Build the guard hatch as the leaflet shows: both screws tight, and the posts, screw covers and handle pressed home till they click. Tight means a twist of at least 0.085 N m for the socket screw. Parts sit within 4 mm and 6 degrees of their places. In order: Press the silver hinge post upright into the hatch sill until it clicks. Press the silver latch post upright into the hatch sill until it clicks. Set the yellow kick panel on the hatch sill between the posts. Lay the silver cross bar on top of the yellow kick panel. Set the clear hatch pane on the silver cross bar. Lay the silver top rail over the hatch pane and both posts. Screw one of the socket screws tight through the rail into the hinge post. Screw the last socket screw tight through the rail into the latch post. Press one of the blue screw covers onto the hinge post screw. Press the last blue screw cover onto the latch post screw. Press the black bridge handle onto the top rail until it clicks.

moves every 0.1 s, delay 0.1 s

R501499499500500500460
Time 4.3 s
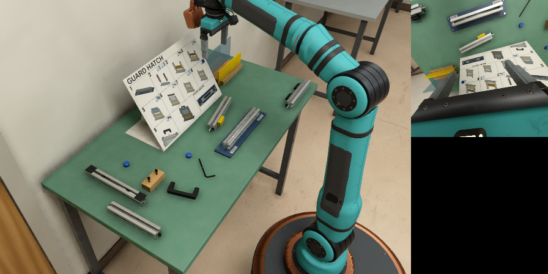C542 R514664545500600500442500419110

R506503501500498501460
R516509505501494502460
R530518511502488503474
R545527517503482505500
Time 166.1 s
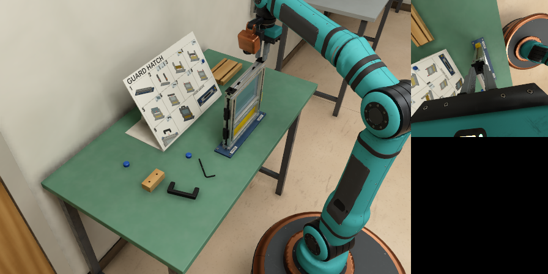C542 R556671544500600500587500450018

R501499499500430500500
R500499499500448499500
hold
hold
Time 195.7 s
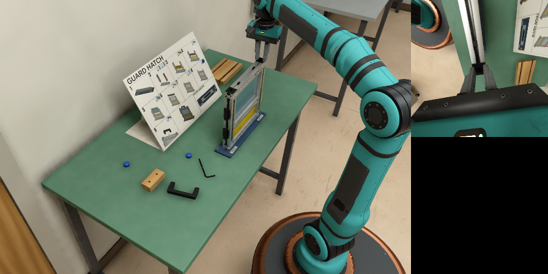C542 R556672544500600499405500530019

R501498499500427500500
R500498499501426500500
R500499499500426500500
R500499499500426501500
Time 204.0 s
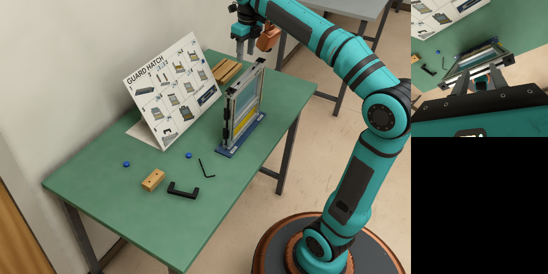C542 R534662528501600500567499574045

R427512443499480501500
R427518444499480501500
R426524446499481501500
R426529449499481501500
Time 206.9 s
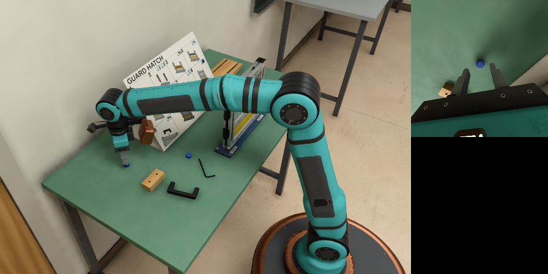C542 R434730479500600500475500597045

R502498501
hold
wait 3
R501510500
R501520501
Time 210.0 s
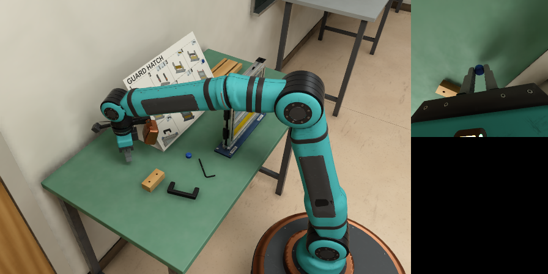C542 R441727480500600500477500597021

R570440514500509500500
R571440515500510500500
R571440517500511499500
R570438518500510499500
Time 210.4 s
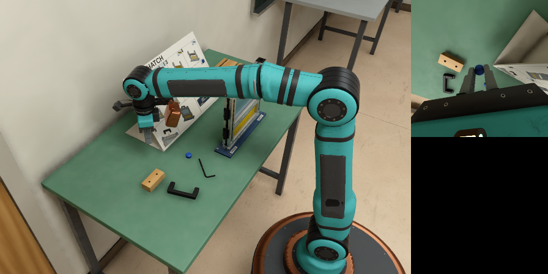C542 R462709484499600500486500599021

R569438521500510499500
R568437523500510499500
R568438524500511499500
R568439523500512499500
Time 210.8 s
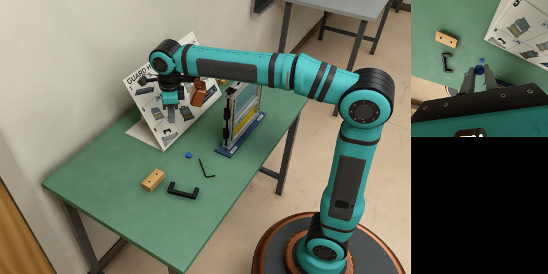C542 R482690490500600500497500600021

R571442521500511499500
R575446518500510499500
R577453514501508499500
R576460511501507499500
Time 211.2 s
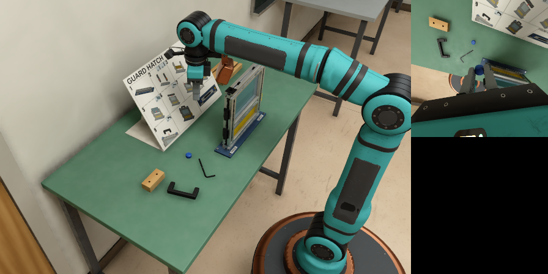C542 R504673496500600499508501600021

R566469507501506499500
R552477504
R533486502500503499500
hold
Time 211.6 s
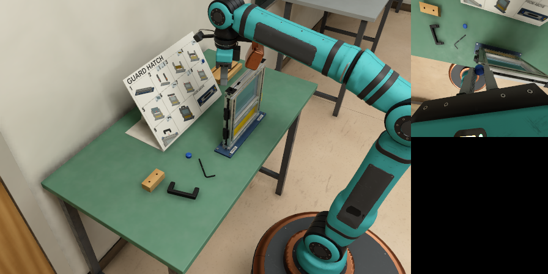C542 R523663498500600500514500599021

hold
hold
hold
hold
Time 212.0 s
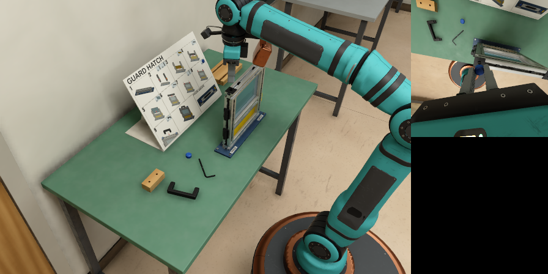C542 R526662498501600500515500599021

R501499499
hold
R501500498
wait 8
R501509500500500501500
R502518500
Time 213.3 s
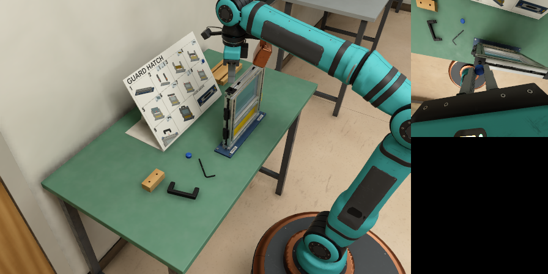C542 R526663498501600500515500599021

R502523500
R502521499
R501517499
R501512499
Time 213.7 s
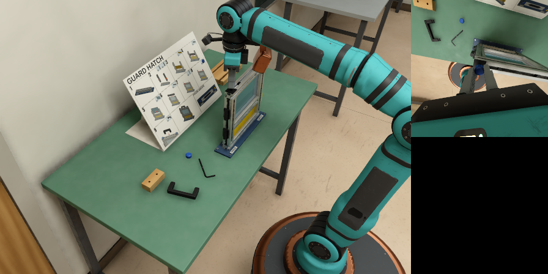C542 R526669498500600500515500599021

R501508499
hold
hold
hold
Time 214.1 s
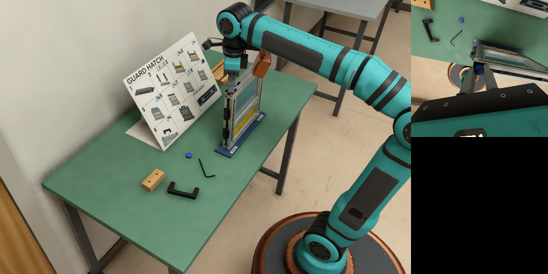C542 R526672498500600500515500599021

R500505500
R501509500
R501510500
hold
R501505500
R501501500
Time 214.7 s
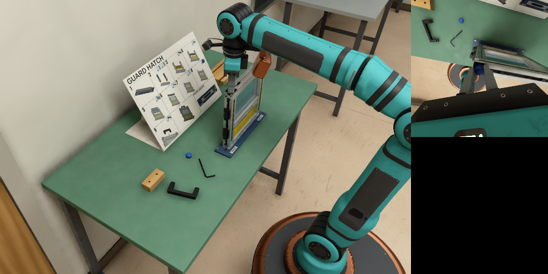C542 R526672498500600500515500599021

R501500500
hold
hold
hold
R501500500500500500519
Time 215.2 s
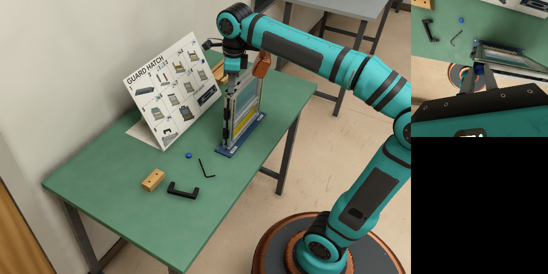C542 R526672498500600500515500599021

hold
hold
hold
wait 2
R497488499500497500506
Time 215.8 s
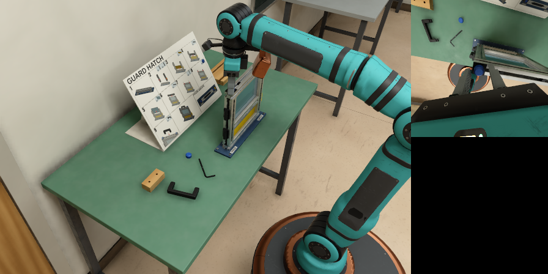C542 R526672498500600500515500599040

R491479498500493500500
R473479495500481500500
R455489490500469500500
R444504485500458500500
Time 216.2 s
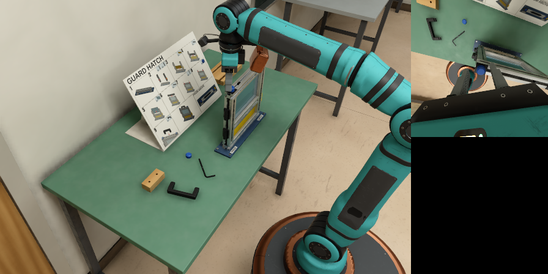C542 R520667497500600500500500600046

R443516480500453501500
R452528479500450501500
R462537481500449501500
R473542486500448501500
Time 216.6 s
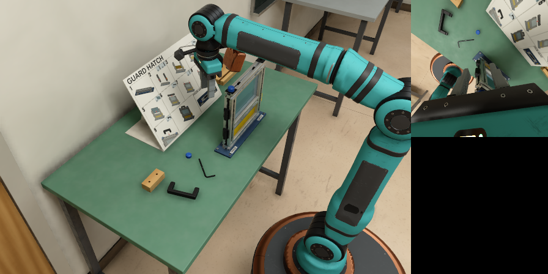C542 R504674492500600500451500587046

R481545492500448501500
R487548495500448500500
R489552497500448500500
R489555497500448500500
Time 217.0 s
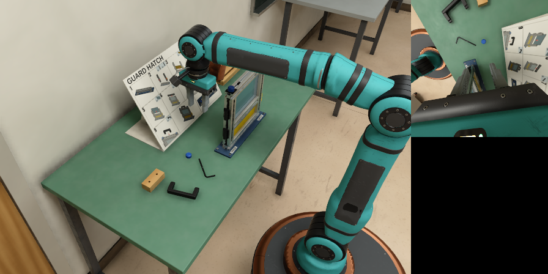C542 R498689490501600500412501548046

R489557497500448501500
R488559497500448501500
R488562497500449501500
R488564497500450501500
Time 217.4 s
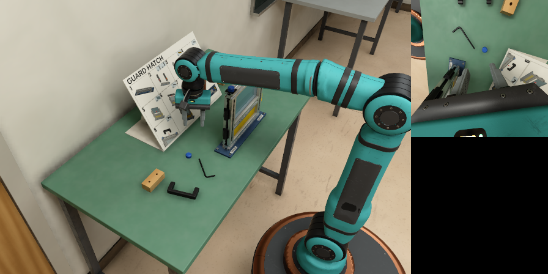C542 R494707489500600500400500495046

R488563497500453501500
R490556497500460501500
R492546498500469501500
R495530499500480500500
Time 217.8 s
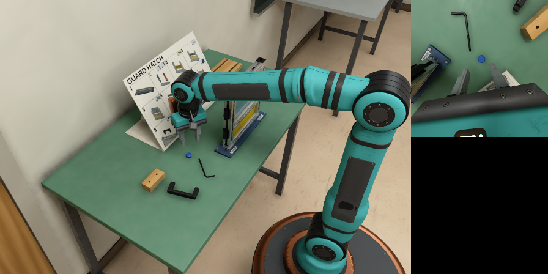C542 R491725489500600500413500451046

hold
hold
hold
hold
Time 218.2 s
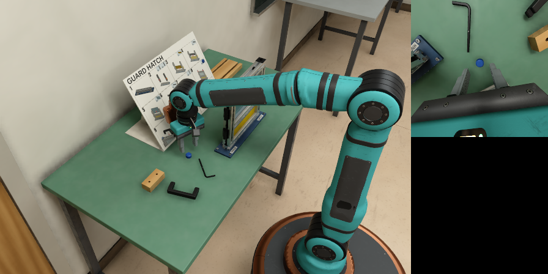C542 R490729489500600500418500443046

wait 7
R500511499
R500522499500500501500
R500529499
R500527500
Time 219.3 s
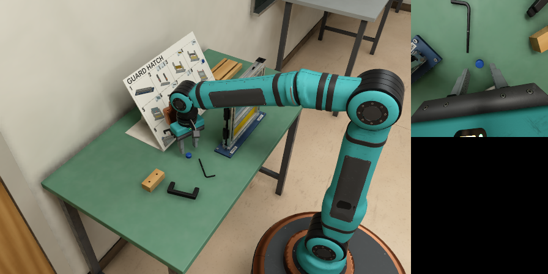C542 R490733489500600500418500443046

R501518500
hold
hold
R501500499500500500460
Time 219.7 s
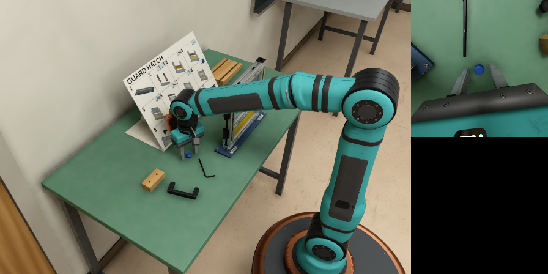C542 R490739489500600500417500443046

R501500499500500500460
R501499499500500500469
R501499500
hold
hold
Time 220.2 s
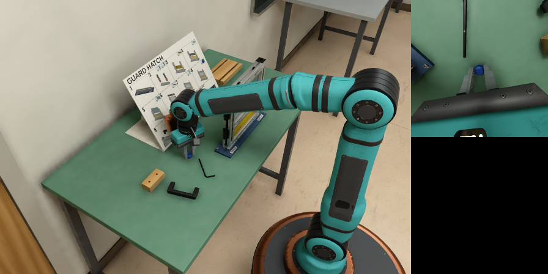C542 R490739489500600500417500444021

hold
hold
R500499500
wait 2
R502486501
R504472504
R511453513
R519440524
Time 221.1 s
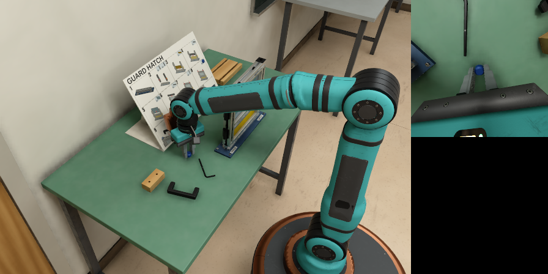C542 R490735489500600500418500443021

R527433534
R532429541
R535427544
R536427545501501499500
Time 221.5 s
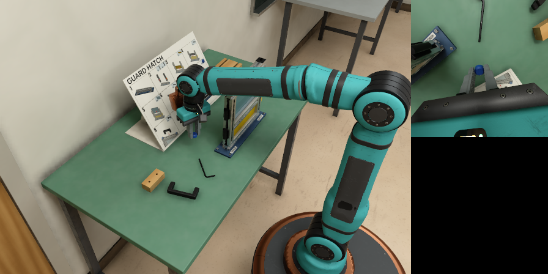C542 R498715499499600499417499444021

R537427546501504499500
R538428546501508499500
R542431547500514499500
R546435549500520499500
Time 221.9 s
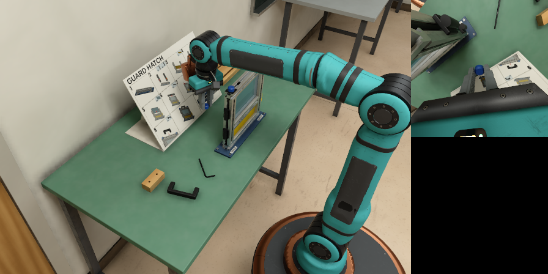C542 R509693513499600500415499447021

R552442551500525499500
R557448551500527499500
R563455550501530499500
R568460547501532499500
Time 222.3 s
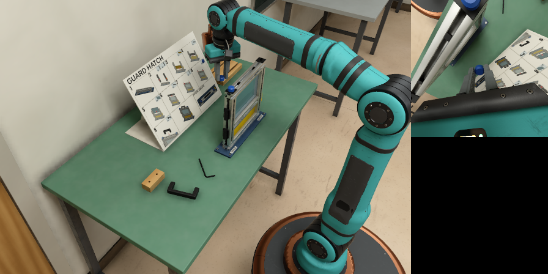C542 R524676528499600499405499470021

R572466542501530499500
R572471535500524499500
R563478526500516499500
R551484517500510499500
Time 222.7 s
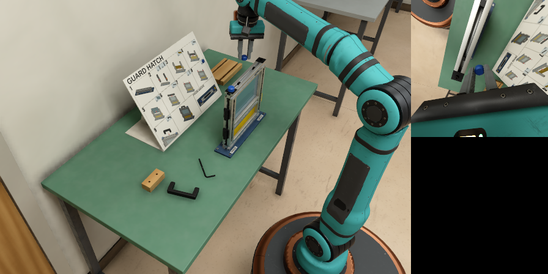C542 R546665541499600499400499499021

R533491510
hold
hold
hold
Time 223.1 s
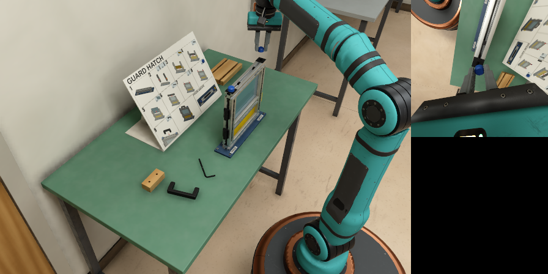C542 R556662544500600499400500506021

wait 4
R500498498
hold
hold
R500499498
hold
hold
hold
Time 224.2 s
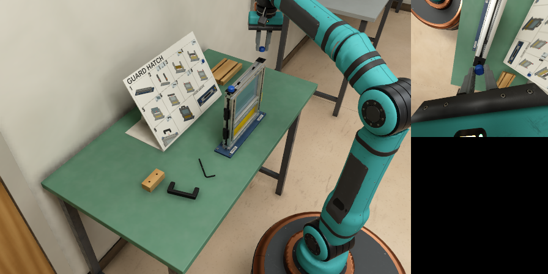C542 R556662544500600499400500506021

hold
R501509498
R502518498
R502523498501500500500
R501522499
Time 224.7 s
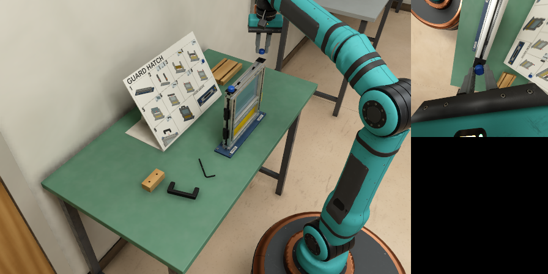C542 R556667544500600499400500506021

R501517499
R500513499
hold
hold
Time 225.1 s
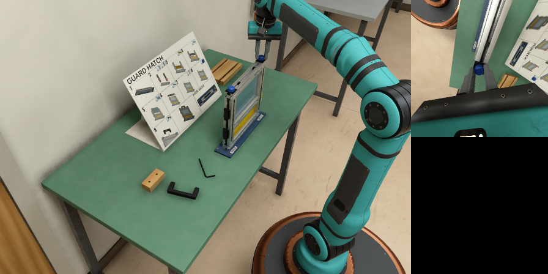C542 R556671544500600500400500506021

hold
R501501499
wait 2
R501506499
R501509499
R501510499
hold
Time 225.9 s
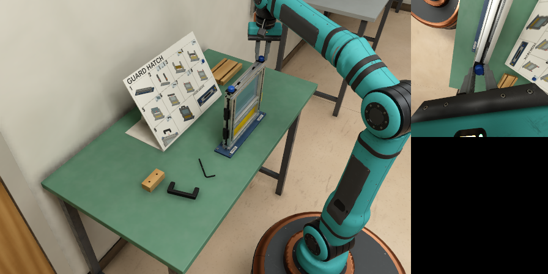C542 R556672544500600501400500506021

R500505499
R500501499
R500500499
hold
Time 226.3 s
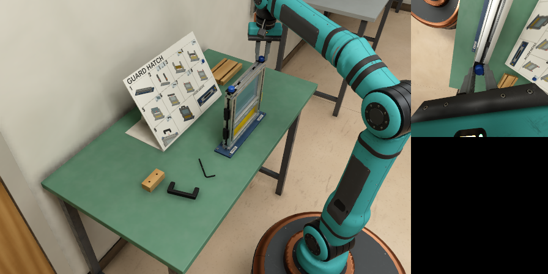C542 R556672544500600500400500506021

hold
hold
R501500498500500500519
hold
hold
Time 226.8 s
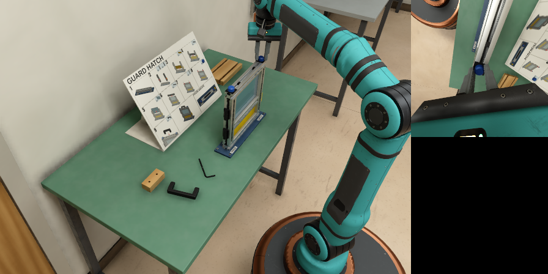C542 R556672544500600500400500506039

hold
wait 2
R498488496
R494478489500500500540
R482478470500500500540
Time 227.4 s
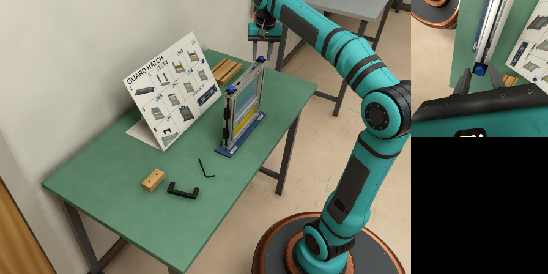C542 R556671543500600500400500506040

R470485450500500500540
R459493434500500500540
R454498425500500501531
R451504422
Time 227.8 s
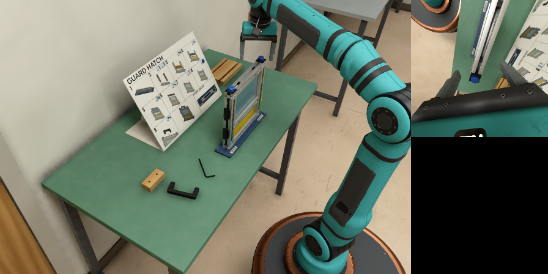C542 R547666530500600501400500506109

R450508421
R450515422
R450520423500500500500
R451527428504502500500
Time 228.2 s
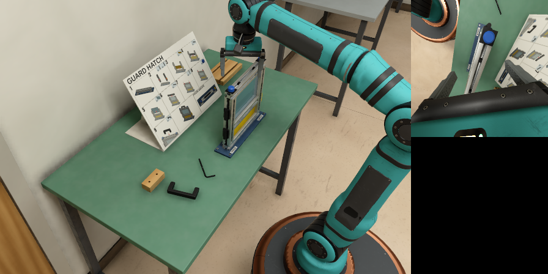C542 R531669507500600501400500506110

R453532432508503500500
R456537437513504500500
R458541441516505500500
R462544446520506499500
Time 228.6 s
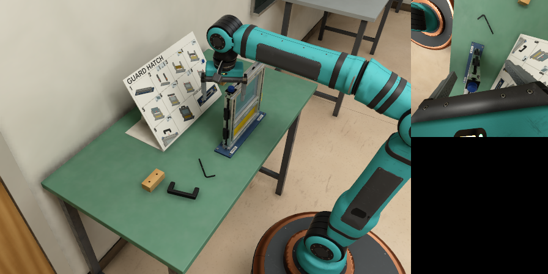C542 R516679487502599510400501509110

R465546452524507498500
R467548455526508498500
R467552455527508497500
R466555452527508497500
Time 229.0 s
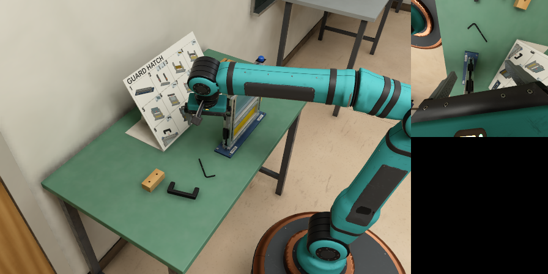C542 R505693472507594534401501517110

R465559450527508496500
R465559449526507495500
R466558449523507495500
R469553453520506495500
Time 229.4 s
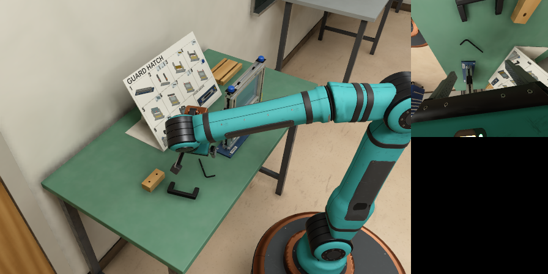C542 R494711457515580558403500525110

R475544460516505496500
R482532471511503497500
R490519482
hold
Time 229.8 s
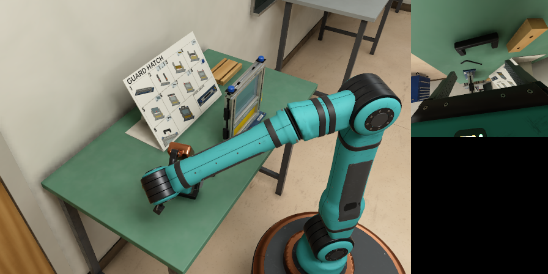C542 R486725446522568570405500530110

R499503497
hold
hold
hold
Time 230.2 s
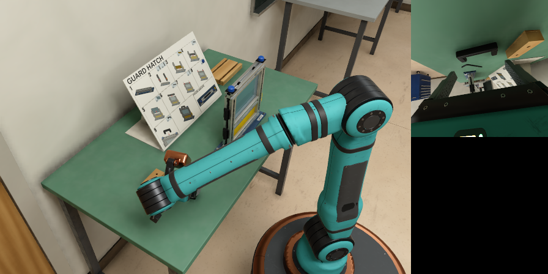C542 R485726444523567571405500530110

hold
hold
R502498501
R502498502
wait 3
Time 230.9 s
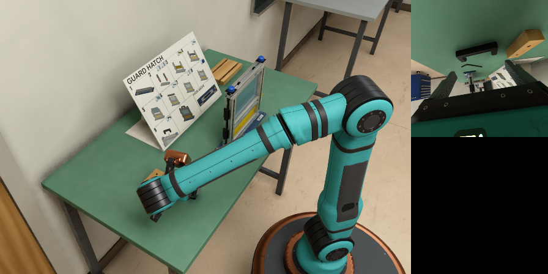C542 R485726445523567571405500530110

hold
R501499500
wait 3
R501501500
R501512500
R501525500
R501531500
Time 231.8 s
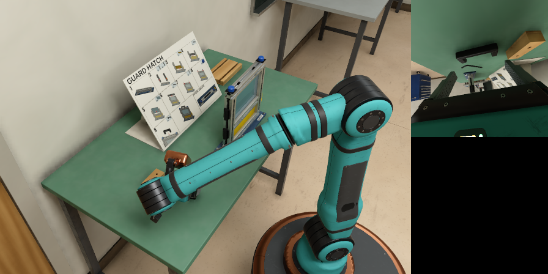C542 R485729445523567571405500531110

R501530500
R501521500
hold
hold
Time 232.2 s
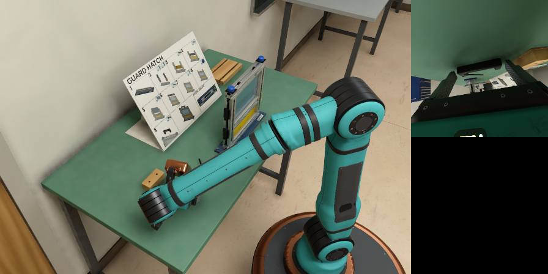C542 R485737445523567571405500530110

R502500500500500500460
R501499500500500500460
R501499500500500500460
R501499500500500500490
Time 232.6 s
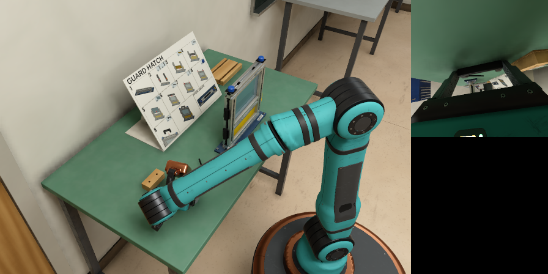C542 R485737444523567571405500531099

R501499500500500500490
R501499500500500500490
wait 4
R502487501
R502473502
R505457508497503501500
R508446516493508503500
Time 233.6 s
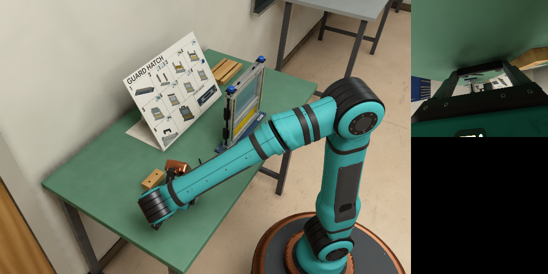C542 R485734445523567571405500530099

R511443525488516506500
R514443533483523509500
R517443539479528511500
R518440544478531514500
